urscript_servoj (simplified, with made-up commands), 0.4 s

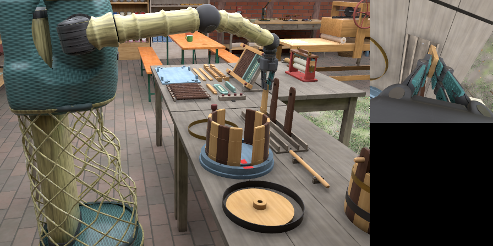R joints 99 -7 48 41 -50 -71 -56, 959 136 181, 0 0 -100, 100 8 0, 13. Torso joints 723. Base. Camera 329 -1619 666, 10 93 -36, 99 -11 1
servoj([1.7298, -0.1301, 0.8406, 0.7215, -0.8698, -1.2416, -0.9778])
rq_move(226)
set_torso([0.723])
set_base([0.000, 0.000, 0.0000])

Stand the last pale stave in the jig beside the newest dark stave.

servoj([1.7946, -0.0939, 0.8330, 0.8158, -0.8494, -1.2289, -0.8925])
rq_move(255)
set_base([0.000, 0.000, -0.0002])
